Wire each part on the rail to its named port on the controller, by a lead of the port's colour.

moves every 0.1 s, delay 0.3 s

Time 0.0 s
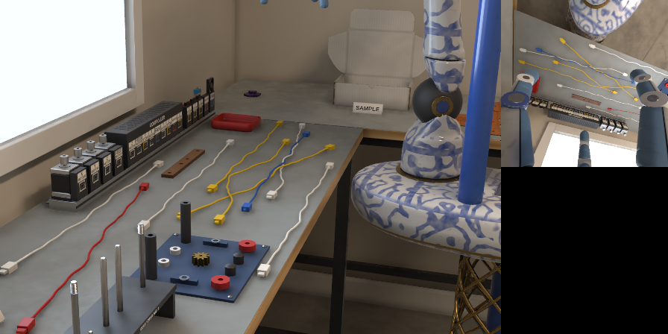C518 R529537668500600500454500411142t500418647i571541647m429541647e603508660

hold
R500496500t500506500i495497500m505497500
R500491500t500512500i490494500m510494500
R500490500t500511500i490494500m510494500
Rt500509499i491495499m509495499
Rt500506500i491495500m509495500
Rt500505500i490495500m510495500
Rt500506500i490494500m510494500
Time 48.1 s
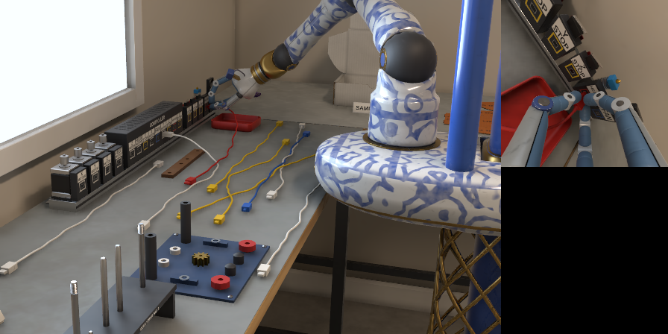C518 R477619760421557522495458591009t500486646i506503643m486509646e567534696

R498499499505500498500t501510495i495498497m512490493
Rt501510495i495497497m513488492
Rt501511495m514487492
hold
Rm513487492
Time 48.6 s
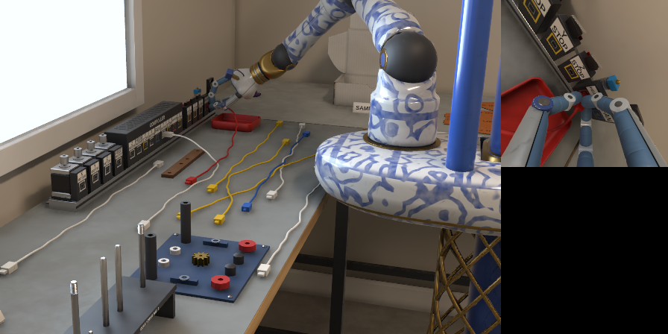C518 R477619760421557522495458591005t500487645i502501640m488511646e566534696

hold
R499500500500500501500t501512494i497498498m514486490
R499501500500500506500t501513493i496498497m515486489
R500502499500500511500e527522511
R500502499500500513500
R500501499500500514500
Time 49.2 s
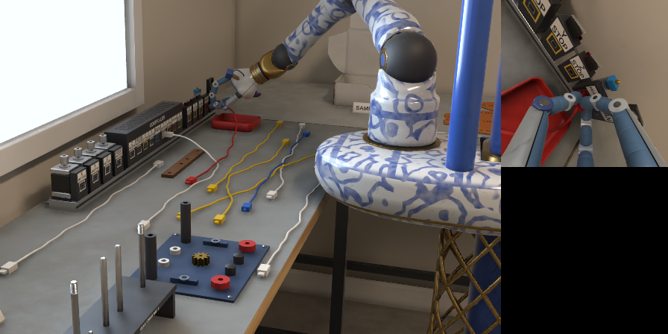C518 R477619760421557522495458591004t500487645i501500639m488510646e567534696

R500501499501500514500t501508496i501501501m509488494
R501502500500500513500t501510495i500499500m511487492
R500503501495500510500t501512494i498499499m512486491
R498503501492500506500t501513493i496497497m514485490
R497500500t501513493
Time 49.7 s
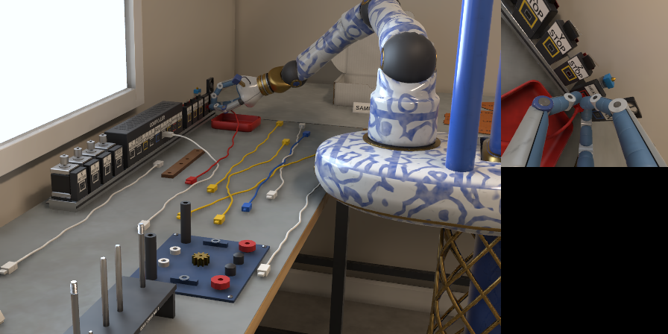C518 R477619760410537523505457590004t500487645i501501640m488511646e580546700

R496497500502499500500t501513493
R495499499510499498500t501513493m514484490
R495503498514500496500
R495501499
R495497500501500500500
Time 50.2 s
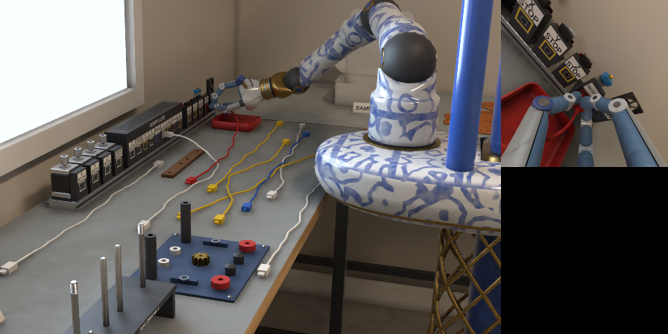C518 R477620760408532522507459591004t500487645i500500639m489510646e581551701

R495499501493500502500
R496503501490499503500i498498499e489502500
R496502500495499502500e495503500
R495499500501500500500e499501500
R495498499503500499500
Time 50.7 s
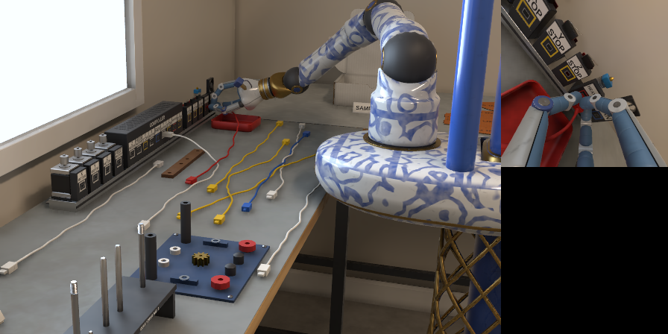C518 R477620761408532523508457590003t500487645i500500639m488510646e582550701

hold
hold
R495501501495500502500
R495502501491500503500
R494500500t501513493m513483490
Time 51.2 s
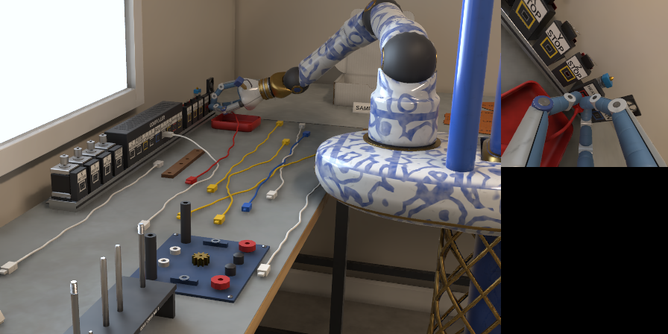C518 R477619760408533523507457590004t500487645i500500639m488510646e581550701

R494498500501499499500
R494498499507499498500
R494501498510500498500e507506501
R494503498511500498500e509509501
R495503498510500497500e508508501
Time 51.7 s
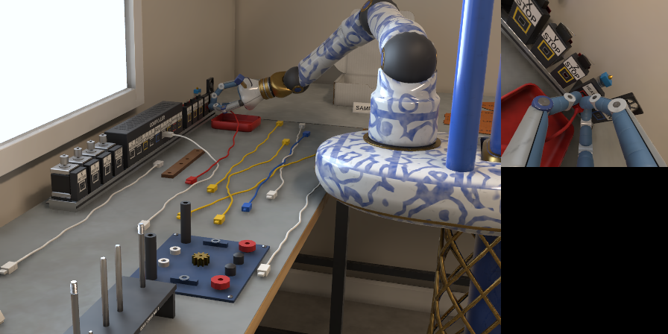C518 R477619761408533521507462592004t500487645i501500639m488510646e579550701

R495500498504500499500
R495497500498499501500
R495498500494499502500
R495499500493500502500
hold
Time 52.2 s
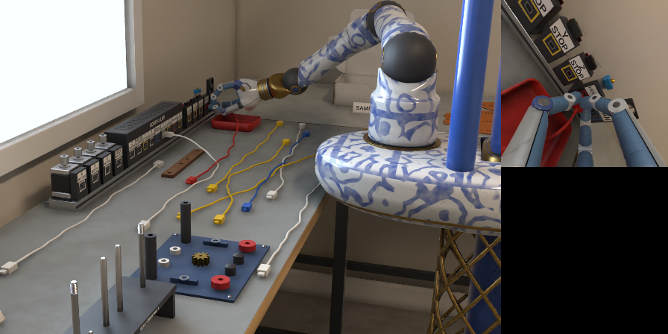C518 R477620760409532526507450587004t500487645i500500639m487509646e584552701

hold
hold
R495504500500499500500
R494506500
R493502500
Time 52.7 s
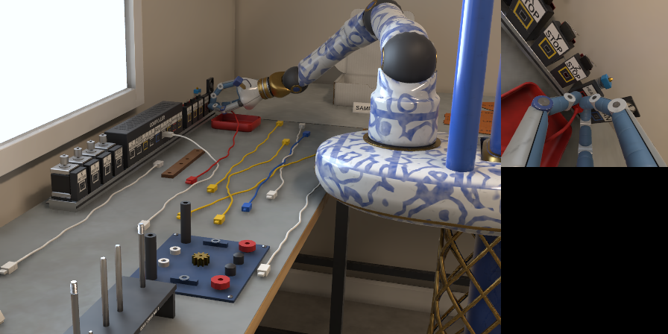C518 R476619761408532524508457590004t500487645i500500639m488509646e582551701

R493498500
R493500500
R493504500
R494502500
R494498499
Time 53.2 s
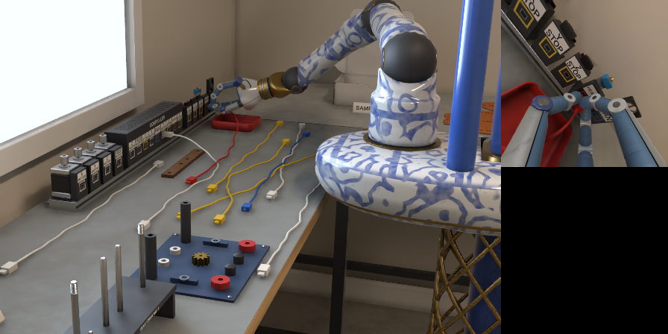C518 R476620761408533523507457590004t500487645i500500639m488509646e581551701

hold
R495500499
hold
hold
hold
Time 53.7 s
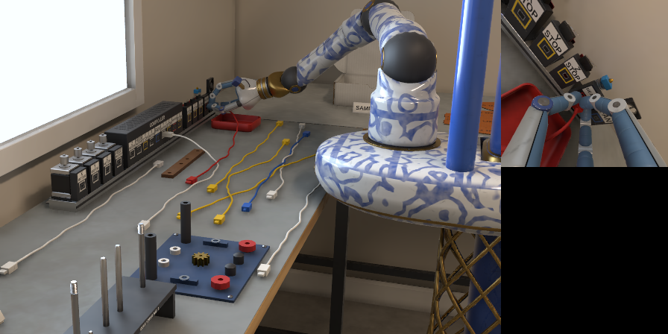C518 R476619761408533523507457590004t500487645i500500639m488509646e580551701

R494503500
R492504500
R492502500
R492500500
R492502500
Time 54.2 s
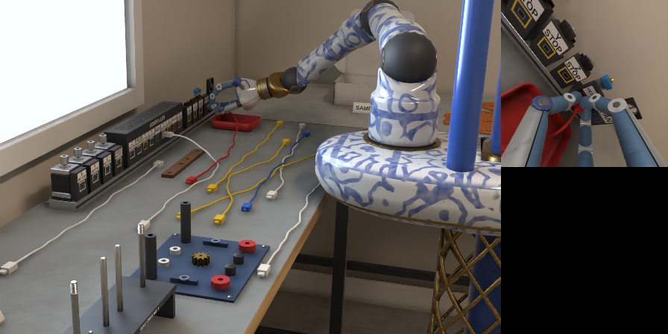C518 R475620761408532523507456590004t500487645i501500639m488509646e580551701

R493504500
R493503500
R493501500500500499500
R495500499499500494500i498498498m512483490
R497500498497499489500
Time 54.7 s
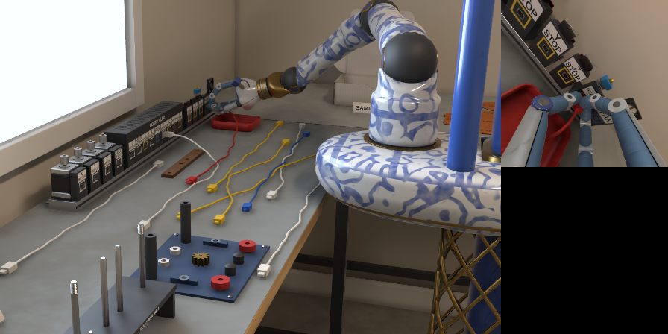C518 R475619761408532523507457590004t500487645i501500639m488509645e580551701

R498500498496499485500
R499500498496500484500
R499500499497500489500
R500500499
hold
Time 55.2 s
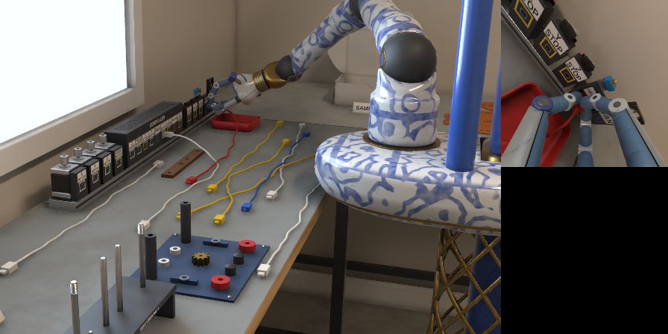C518 R475619761415548521500460592004t500487645i501500639m488510646e573542699

hold
R500500499t500507497i499499499m507492496
R499500500t500500499i500500501m501500500
Rt500499500i501501500m499500500
Rt500498500i502501500m498500500
R501500500t500498500i503502500m498500500
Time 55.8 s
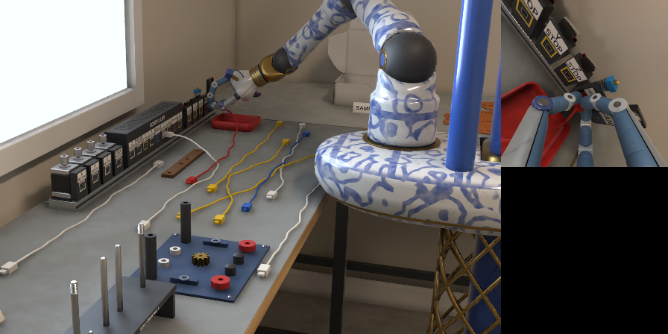C518 R475619761418553520498462592005t500486645i501500639m488510646e567537697

R502500499t500497500i503502501m498500500
R504499499m497501500e506499501
R505497499t500499500e507497500
R510493497e509492499
R513489494t500499500i508504503m500499500e512486497
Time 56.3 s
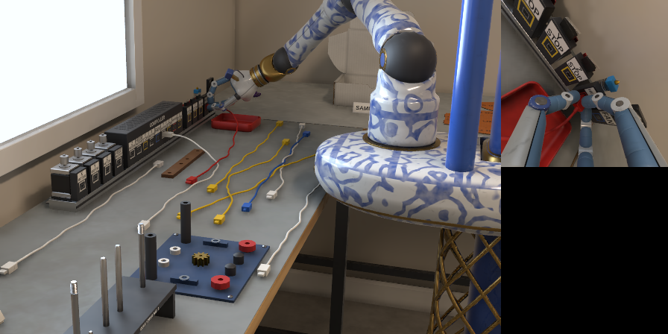C518 R476619760418553520498462592011t500483645i504502640m485512646e567537697

R516486487500497500500t500498501i510506505m499498500e516483496
R516488477500493501500t500497501i511506505
R514491463501488502500i508505503
R511493452501483503500i505503502
R511496445500481504500e518490496
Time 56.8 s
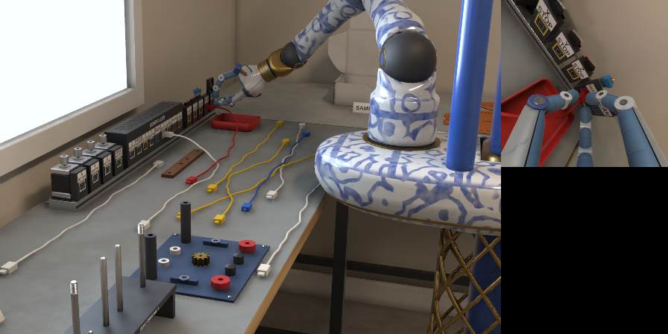C518 R482615756417553518495462592019t500481646i511506643m483511646e573532696

R510497443500480504500e516493497
R507497444500480503500e509493496
R503498443500479502500e501494497
R497499444499479501500e493495498
R492499444500478501500e486495498
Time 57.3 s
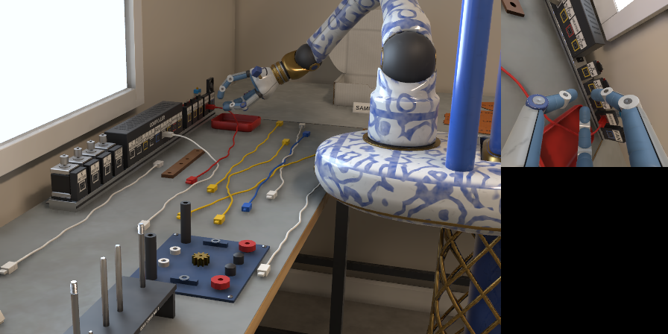C518 R487611727413548491469459585025t500479646i518510646m482511646e584524693

R488500445500478500500e481497498
R487501444500478500500e478497497
R487500445500479500500e476497497
R487500446501479499500e475498496
R488502446501480499500e475498496
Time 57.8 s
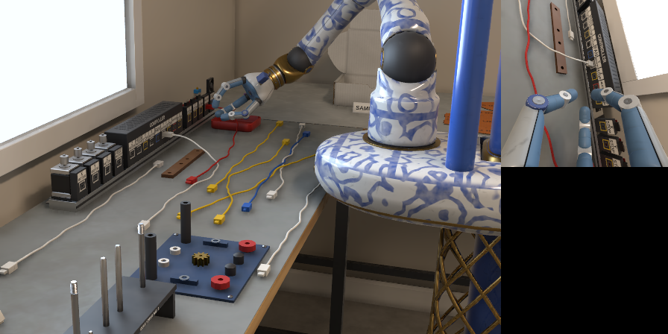C518 R483611700420547463443458570025t500479646i518510646m482511646e580522692

R490504444502481499500e474499495
R492507443502482498500e473498494
R494510443503482498500e472499492
R495511444503483498500e472499491
R496512445504483498500e470500490
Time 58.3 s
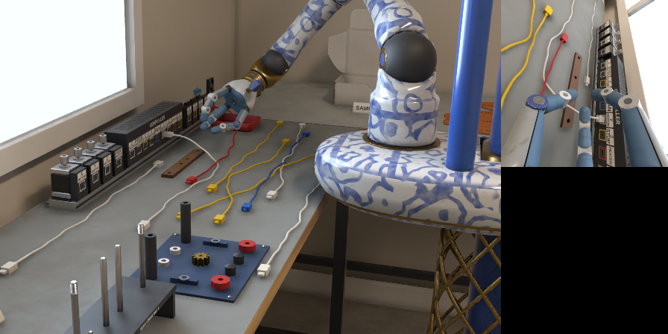C518 R477613671438549439422457545025t500479646i518510646m482511646e568521690

R496514451504484498500e465500486
R496516461504485498500e464502485
R497514475503489499500e471503487
R498511487502493499500e480504491
R499506495501496499500e489503495
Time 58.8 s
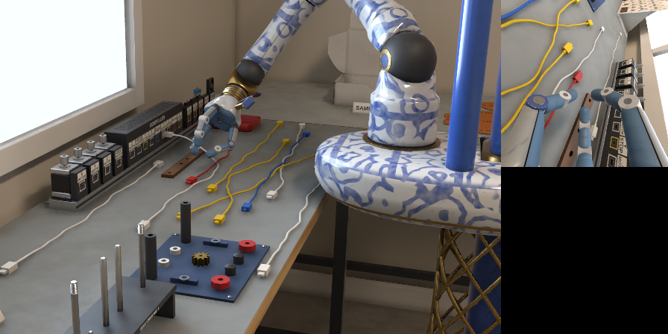C518 R475619643460555427411458517025t500479646i518510646m482511646e552521685

Re496501498
hold
hold
hold
R497504494
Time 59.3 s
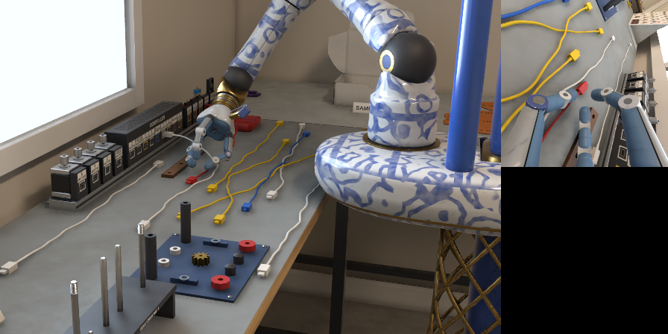C518 R474623638468557424409459507025t500479646i518510646m482511646e543522681

R496508489
R496512490
R498513494
R497510493
R496505489
R495504488t500498501
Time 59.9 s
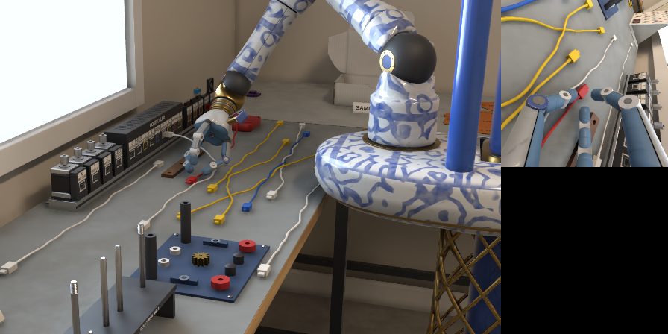C518 R473626635468557424409459507025t500479646i518510646m482511646e540524681

R495505489
Rt500495503m498499501
Rt500493503
Rt500492504
Rt500491504m496499501
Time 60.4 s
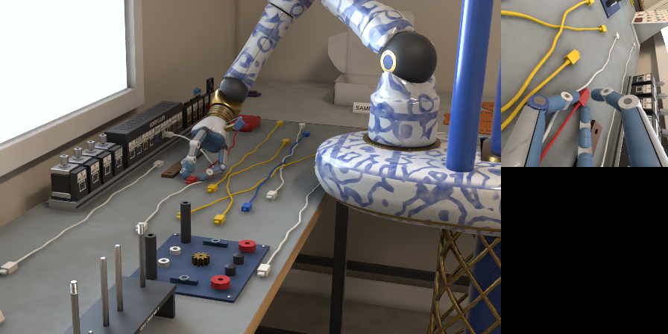C518 R471629631469558424409460507022t500483644i518510646m484511646e538526681

Rt500496503i498499500m499498501
R498505497t500500502i496498500m502497501
Rt500499502i499499501m500499501
R498506497t500500501i496498498m503496498
R498506498500501501500t500504499i492495496m508493496
Rt500506498i489494494m510491494
hold
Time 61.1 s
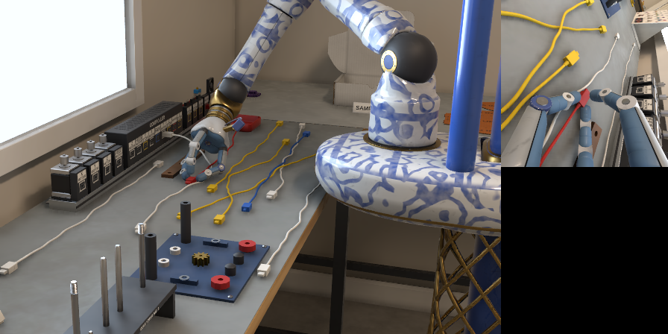C518 R471629630469558424409460507018t500485645i516509647m486511647e537526681

R497502498i496498498
R497497498
R497489498e505493500
R499481499
R500478500t500503498i502501502m505493497
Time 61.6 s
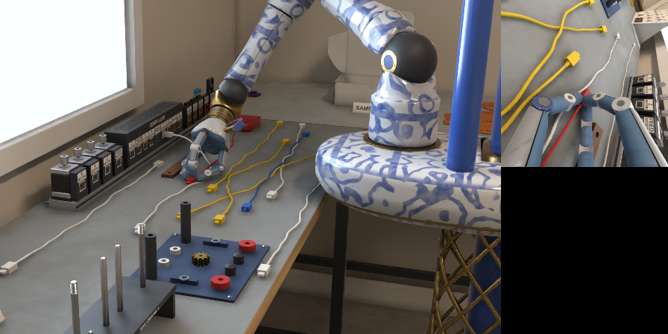C518 R472629630468557424409460508008t500488644i505503641m488512646e537527681

R500480500t500501499i505503503m502495499
R500488500
hold
R500499500
hold
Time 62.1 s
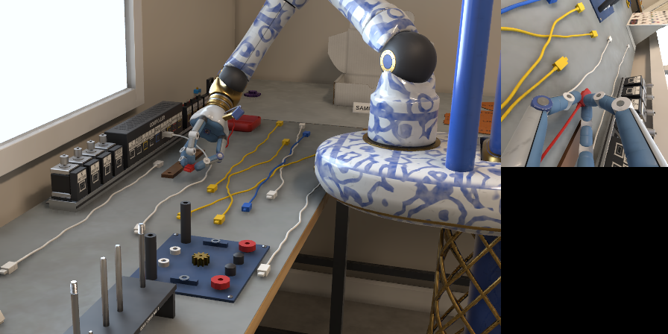C518 R471621630468558425409459508010t500485645i507504643m489511645e540520678

hold
hold
R500498505499502500500t500505498i498499499m505495497
R501496510499506500500
R501493518498511501500
R501490524497515502500e527497513
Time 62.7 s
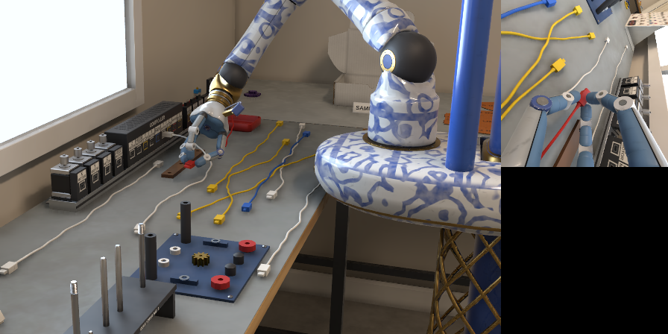C518 R471620630468557425409459508013t500484646i510506644m488510646e540519678

R501488529496518502500e532497514
R502487531496519502500e534496513
R502488530497519502500e533496511
R502490530497520501500e532498510
R503494530498520501500e532500510
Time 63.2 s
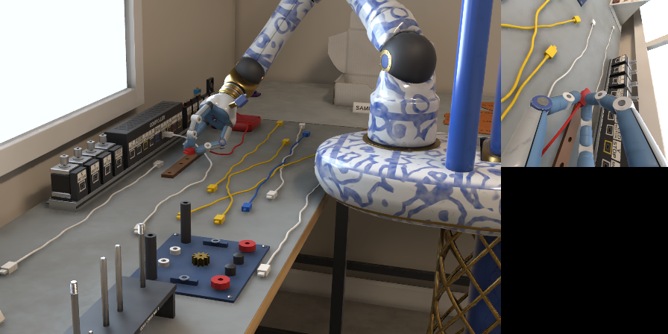C518 R471615641449553432415458532011t500485645i508505643m488510646e551517682

R504497530499520500500e533503510
R505499530500520500500
R505499529500520500500
R505500529500520500500
R504500529499520500500
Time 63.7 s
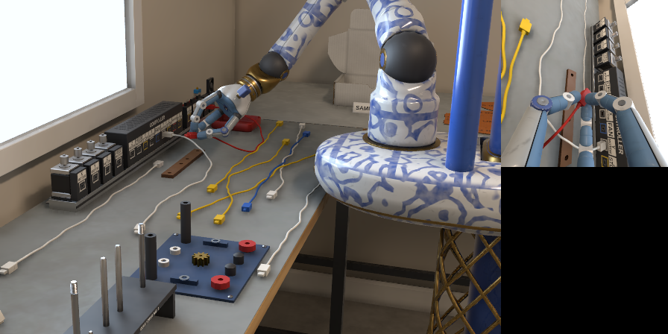C518 R472611658427550453432459560011t500485645i508505643m488510646e567517687

R504500531499520499500
R502501533499519498500i498499499m506494496
R497502541500519497500i499500500m505494497
R492502547501520497500t500505498i498499499m507493496
R490504547501520496500t500507497i497498498m508492495
